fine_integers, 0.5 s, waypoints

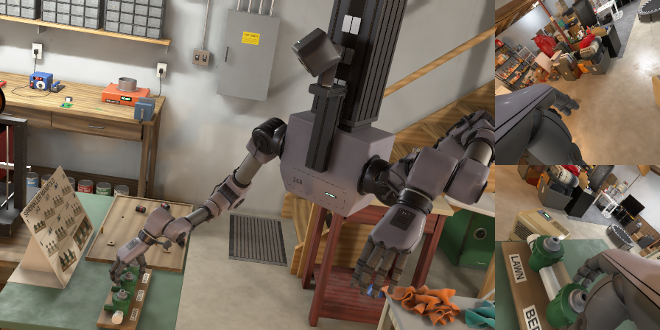R 399 -441 81, -1 -1 -100, 96 -27 -1, 67, tips 15 5 124, 24 88 125, 5 88 125, -11 40 66, -27 38 59. L 592 425 634, 0 0 -100, -100 0 0, 96, tips 15 12 123, 26 -105 124, 5 -106 125, -16 -106 122, -40 -102 103. Base. Camera 1479 728 1148, -76 -54 -36, -62 77 16
39937,-44149,8082,-25038,-18941,212,6737,1492,542,12423,2422,8769,12524,500,8790,12524,-1132,4023,6593,-2703,3751,5910,59229,42499,63420,22215,-22213,32,9600,1501,1197,12309,2592,-10542,12444,500,-10618,12530,-1612,-10635,12167,-3972,-10202,10318,0,0,0

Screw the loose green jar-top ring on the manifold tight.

39894,-44320,8126,-12093,-28937,0,6720,1438,549,12426,2427,8725,12526,500,8772,12521,-1134,4023,6602,-2733,3748,5828,59244,42484,63418,22222,-22218,27,9600,1500,1194,12310,2592,-10540,12445,500,-10616,12531,-1612,-10635,12167,-3972,-10201,10319,-6,-7,0
